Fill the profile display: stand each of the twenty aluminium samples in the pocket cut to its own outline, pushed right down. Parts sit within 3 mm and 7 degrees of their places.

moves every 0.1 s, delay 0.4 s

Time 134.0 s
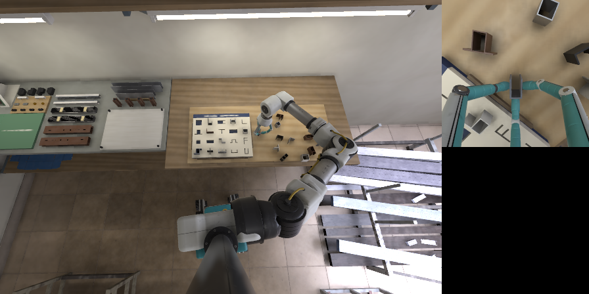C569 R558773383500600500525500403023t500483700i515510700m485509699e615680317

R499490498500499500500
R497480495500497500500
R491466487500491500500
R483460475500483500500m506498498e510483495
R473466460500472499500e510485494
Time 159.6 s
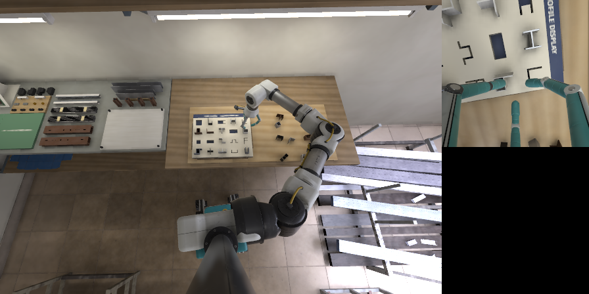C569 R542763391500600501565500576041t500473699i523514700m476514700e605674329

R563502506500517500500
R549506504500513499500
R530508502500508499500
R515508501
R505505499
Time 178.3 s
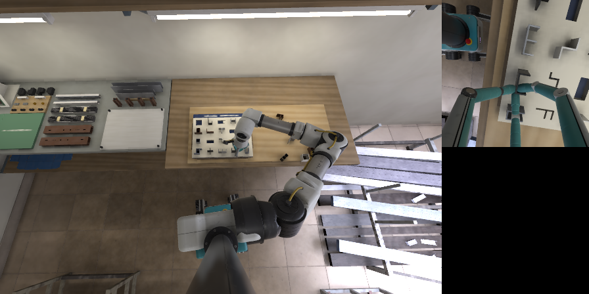C569 R523767349498600501530500595002t500494699i508505699m494504699e609681324

R498503499
R499504499
R499503499
hold
hold
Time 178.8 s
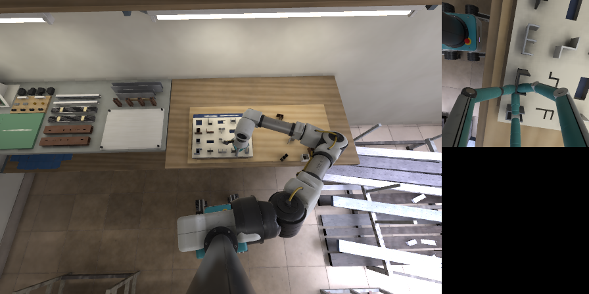C569 R523767349498600501531499595002t500494699i508505699m494504699e609681323

hold
R499503499
R499506499i495496498m505498499
R499507499
R499504499t500503499i496497498m504498499
Rt500501499i499499499m501499499
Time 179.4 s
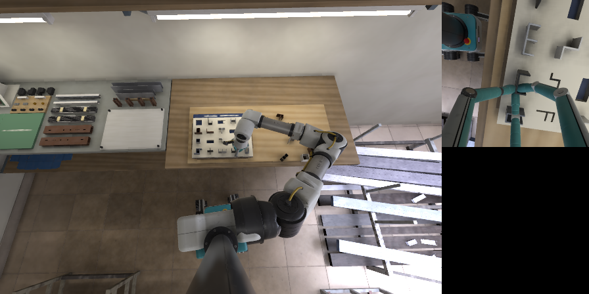C569 R523768349498600501531499595002t500494699i508505699m494504699e609682323

Rt500499500i501500500m499500500
Rt500499500i501501500
Rt500498500i502501500m498501500
Rt500497500i502501500m498501500
Rt500493500i505502500m495503499
Rt500494500i504502500
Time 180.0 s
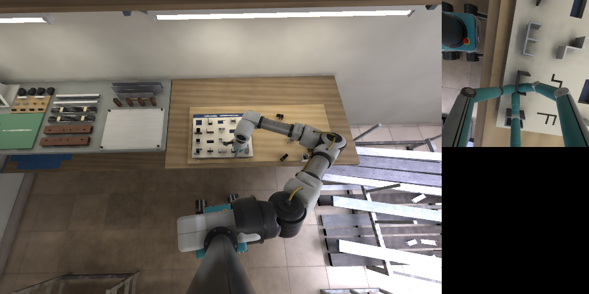C569 R523771349497600502531499595004t500493699i509505699m493505700e608683323

Rt500496500i502501500m497502500
hold
hold
hold
R499491499
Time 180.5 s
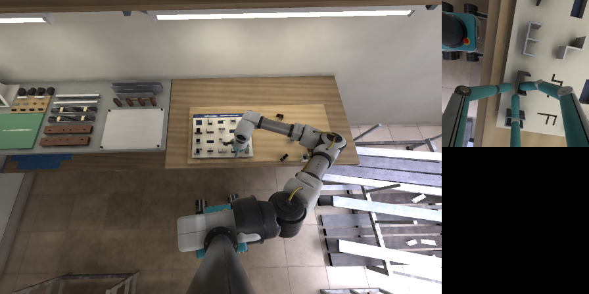C569 R523771349497600501531499595017t500486699i514508699m488507699e608683323

R500482499
R503477499500501500500
R508477498500502500500t500496500i503501500m497501500
R522484496500505499500t500491500i507504500m492504500
R537492493500509499500
R554497491499513499500
R565499489499515500500
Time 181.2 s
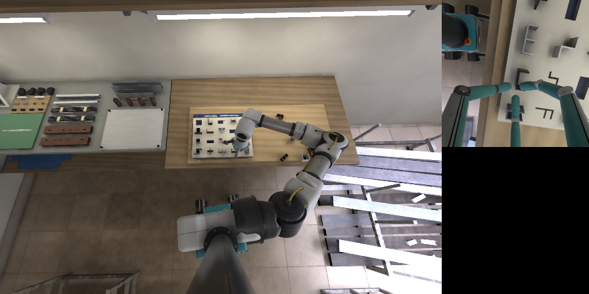C569 R524766349497600502531499595018t500485699i514508699m487508699e609681323

R571498489499516499500
R573499489500516499500
R573499489499516499500
R573499490499516499500
R572498489499517499500
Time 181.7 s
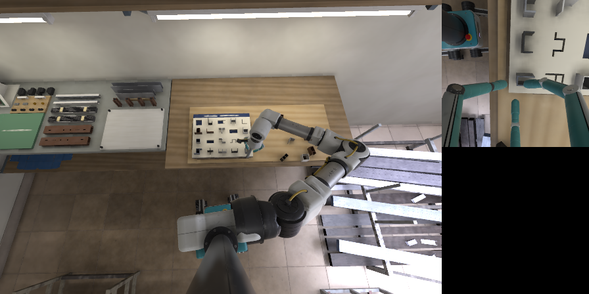C569 R544763347498600501546500589035t500476699i520512699m479512699e622675311

R569499490500516499500
R559502490500514499500
R546505492500510499500
R528508495500506500500
R514509498500503500500
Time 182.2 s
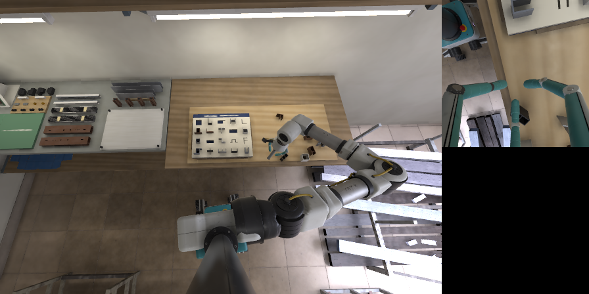C569 R575763343500600500566500575035t500476699i520512699m479512699e636662288

hold
R501503499500501499500
hold
R499499498
hold
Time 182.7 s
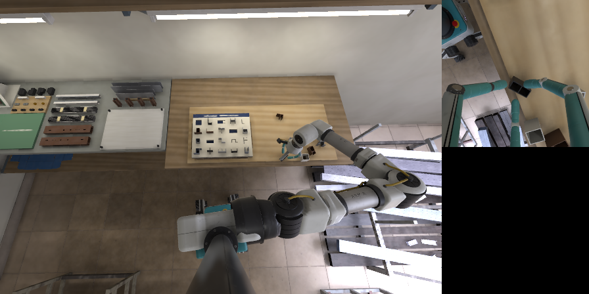C569 R591766341500600500575500566035t500476699i520512699m479512699e639655276

hold
R498502499
R498506499
R498511499
R499514499
R499513499
R499509499
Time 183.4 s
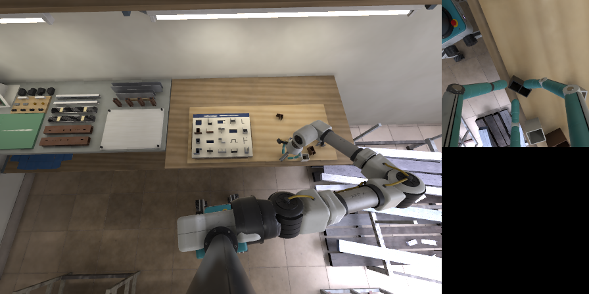C569 R591767341500600500575500566035t500476699i520512699m479512699e639655277

R499504499
hold
hold
Rt500502500i498499500m502499500
Rt500504500i494496500m504498500
